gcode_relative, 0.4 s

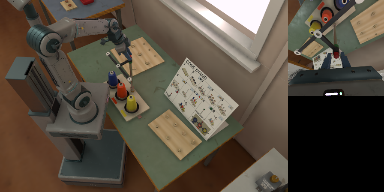R 308 258 349, 38 4 -92, -8 100 1, 30. Base. Camera 444 -636 1236, -4 58 -82, 100 6 0

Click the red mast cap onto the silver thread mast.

G91 G1 X0.2 Y0.5 Z39.0 A0.0 B0.0 C0.0 S70.2
